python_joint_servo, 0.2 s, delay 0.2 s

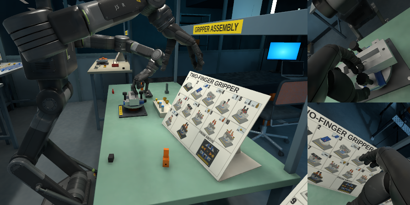R joints 97 71 -78 94 79 -74 23, 510 -420 329, 0 0 -100, 100 0 0, 96, tips 15 -12 123, 21 106 124, 4 106 125, -13 107 122, -28 104 102. L joints 85 3 -101 56 124 -98 -123, 427 -1 120, 0 0 -100, 100 9 0, 36, tips 15 -21 125, 24 -72 126, 6 -72 126, -10 -40 64, -22 -39 57. Torso joints 379. Base. Camera 303 -995 429, 18 92 -35, 98 -20 0
right.servo_j([1.692, 1.246, -1.360, 1.639, 1.381, -1.293, 0.401])
right.gripper.move(0.096)
right.move_thumb(0.015, -0.012, 0.123)
right.move_index(0.021, 0.106, 0.124)
right.move_middle(0.004, 0.106, 0.125)
right.move_ring(-0.013, 0.107, 0.122)
right.move_little(-0.028, 0.104, 0.102)
left.servo_j([1.486, 0.051, -1.765, 0.973, 2.156, -1.716, -2.146])
left.gripper.move(0.036)
left.move_thumb(0.015, -0.021, 0.125)
left.move_index(0.024, -0.072, 0.126)
left.move_middle(0.006, -0.072, 0.126)
left.move_ring(-0.010, -0.040, 0.064)
left.move_little(-0.022, -0.039, 0.057)
torso.move(0.379)
base.move(0.000, 0.000, 0.000)

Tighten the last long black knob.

right.servo_j([1.696, 1.245, -1.358, 1.637, 1.384, -1.298, 0.399])
left.servo_j([1.502, 0.321, -1.763, 1.308, 2.224, -1.218, -1.483])
left.move_thumb(0.016, -0.021, 0.124)
left.move_ring(-0.010, -0.040, 0.066)
left.move_little(-0.022, -0.039, 0.060)
torso.move(0.377)
